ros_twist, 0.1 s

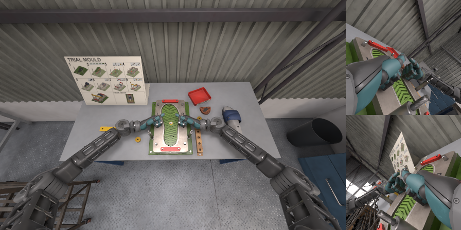R 444 -18 69, -51 84 -16, 85 52 0, 0, tips 54 100 78, 23 47 56, 5 44 54, -12 42 58. L 446 43 68, -45 -88 -16, -89 45 0, 0, tips 54 -100 78, 23 -47 57, 5 -45 54, -12 -42 59. Base. Head 0 63. Camera 223 0 672, 45 0 -89, 0 -100 0

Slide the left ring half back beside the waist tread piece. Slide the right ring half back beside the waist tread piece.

right_twist: {linear: {x: 0.001, y: 0.012, z: -0.002}, angular: {x: 0.00, y: 0.00, z: 0.00}}
right_gripper: {position: 0.000}
right_thumb: {thumb_x: 0.000, thumb_y: 0.000, thumb_z: 0.000}
right_index: {index_x: 0.000, index_y: 0.000, index_z: 0.000}
right_middle: {middle_x: 0.000, middle_y: 0.000, middle_z: 0.000}
right_ring: {ring_x: 0.000, ring_y: 0.000, ring_z: 0.000}
left_twist: {linear: {x: 0.000, y: -0.012, z: -0.002}, angular: {x: 0.00, y: 0.00, z: 0.00}}
left_gripper: {position: 0.000}
left_thumb: {thumb_x: 0.000, thumb_y: 0.000, thumb_z: 0.000}
left_index: {index_x: 0.000, index_y: 0.000, index_z: 0.000}
left_middle: {middle_x: 0.000, middle_y: 0.000, middle_z: 0.000}
left_ring: {ring_x: 0.000, ring_y: 0.000, ring_z: 0.000}
cmd_vel: {linear: {x: 0.000, y: 0.000}, angular: {z: 0.00}}
head: {pan: 0.00, tilt: 0.00}
